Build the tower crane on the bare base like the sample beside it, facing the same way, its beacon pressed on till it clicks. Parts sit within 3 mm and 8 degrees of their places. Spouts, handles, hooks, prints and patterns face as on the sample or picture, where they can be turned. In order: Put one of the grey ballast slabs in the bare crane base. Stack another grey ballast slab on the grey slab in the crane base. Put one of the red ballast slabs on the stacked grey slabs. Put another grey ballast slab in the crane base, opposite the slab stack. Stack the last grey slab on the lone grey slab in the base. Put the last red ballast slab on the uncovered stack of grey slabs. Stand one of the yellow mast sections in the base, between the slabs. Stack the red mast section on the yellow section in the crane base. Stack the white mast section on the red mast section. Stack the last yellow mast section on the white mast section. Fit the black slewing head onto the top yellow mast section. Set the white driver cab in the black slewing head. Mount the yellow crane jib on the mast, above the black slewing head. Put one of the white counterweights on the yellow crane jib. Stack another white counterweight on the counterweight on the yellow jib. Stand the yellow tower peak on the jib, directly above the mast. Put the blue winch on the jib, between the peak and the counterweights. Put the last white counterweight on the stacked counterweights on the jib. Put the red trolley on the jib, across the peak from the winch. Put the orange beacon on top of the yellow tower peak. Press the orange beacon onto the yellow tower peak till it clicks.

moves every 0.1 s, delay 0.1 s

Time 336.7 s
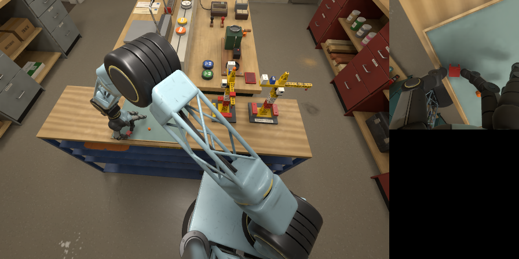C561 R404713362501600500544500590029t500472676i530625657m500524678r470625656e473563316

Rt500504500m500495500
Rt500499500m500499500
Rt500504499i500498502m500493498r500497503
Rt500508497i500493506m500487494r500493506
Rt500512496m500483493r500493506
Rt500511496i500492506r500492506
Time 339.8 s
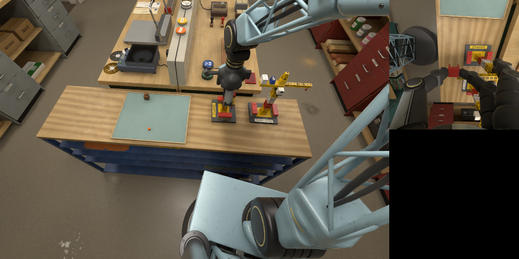C561 R539639366499600501507499600021t500476675i530596676m500520677r470597676e555503272

R563480512
R564483516
R564486518
R563489520
R563491522
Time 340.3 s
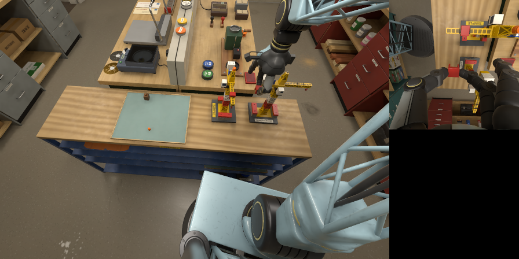C561 R571631374499600500507500600021t500476675i530596676m500520677r470597676e559503273

R563494523
R563498524500500500500
R562501526
R561505527500500499500
R560512527
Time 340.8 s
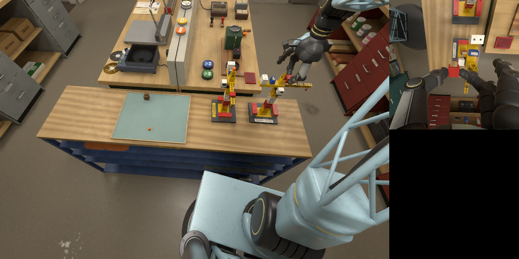C561 R605629387499600500507500600021t500476675i530596676m500520677r470597676e569508287

R556518526
R545526522
R532530517
R517527510
R506521504
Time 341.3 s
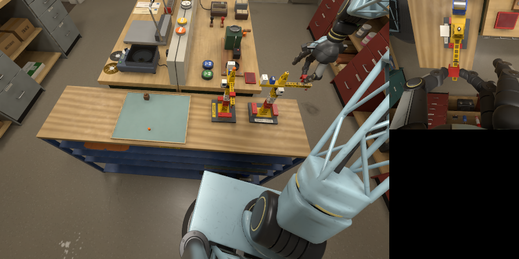C561 R630643398499600499507501600021t500476675i530596676m500520677r470597676e584520307

R500511500
R499503500
hold
hold
R499502500500500496500
R499505500500500492500
